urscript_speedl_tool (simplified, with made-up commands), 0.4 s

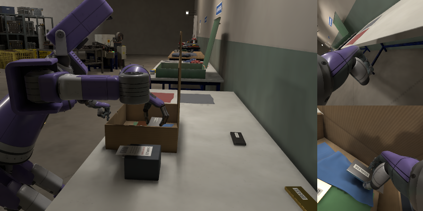R -10 363 1118, 0 100 0, 100 0 -10, 45, tips 16 16 124, 21 75 126, 4 75 125, -13 73 122. L -304 499 1577, 18 97 17, -70 25 -67, 0, tips 21 -44 80, 18 -48 125, 6 -44 75, -10 -40 66. Base. Camera 1251, 0 25 97, 100 -1 0

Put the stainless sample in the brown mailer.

right: speedl(in_tool([0.000, -0.001, 0.098, 0.00, 0.00, 0.00]), a=5)
right: rq_move(175)
right: set_thumb([0.001, 0.002, 0.000])
right: set_index([0.000, 0.000, 0.000])
right: set_middle([0.000, 0.000, 0.000])
right: set_ring([0.000, 0.000, 0.000])
left: speedl(in_tool([0.000, 0.000, 0.000, 0.00, 0.00, 0.00]), a=5)
left: rq_move(255)
left: set_thumb([0.000, 0.000, 0.000])
left: set_index([0.000, 0.000, 0.000])
left: set_middle([0.000, 0.000, 0.000])
left: set_ring([0.000, 0.000, 0.000])
set_base([0.000, 0.000, 0.000])
